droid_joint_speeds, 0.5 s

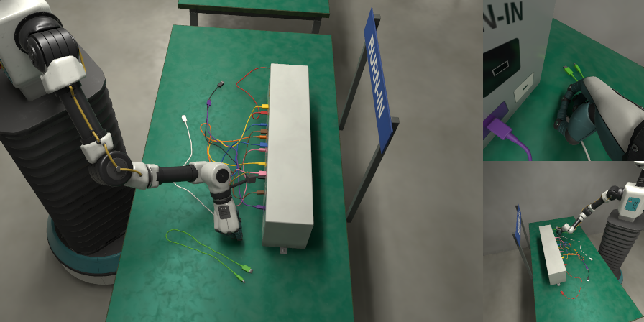R joints -12 43 71 4 -72 136, 236 -669 9, 23 -18 -96, -61 -79 0, 0, tips 21 37 104, 21 48 105, 7 45 63, -10 43 56, -22 42 51. Torso joints 439. Base. Camera -206 -1154 1344, 38 43 -82, 77 -63 3

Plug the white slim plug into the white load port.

[0.07, -0.04, -0.11, -0.04, 0.06, -0.03, 1.00, -0.001, 0.032, -0.016, 0.004, -0.019, -0.014, 0.000, 0.000, 0.000, 0.000, 0.000, 0.000, 0.000, 0.000, 0.000, 0.000, 0.000, 0.000, 0.000]
